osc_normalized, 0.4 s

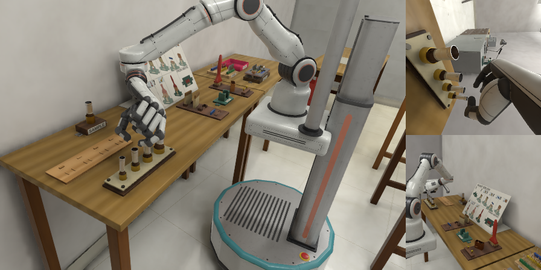R 370 650 115, -1 78 -63, -100 2 4, 15, tips 24 40 154, 24 93 156, 9 61 101, -14 58 88, -31 56 80. Base. Camera -83 1166 535, 36 -79 -49, -89 -45 8

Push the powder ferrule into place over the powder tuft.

[-0.011, -0.529, 0.004, -0.165, -0.043, 0.013, 0.64, -0.008, -0.047, 0.007, -0.007, 0.044, -0.005, 0.005, -0.001, 0.009, 0.001, -0.007, 0.023, 0.003, -0.001, 0.009, 0.000, 0.000, 0.000]
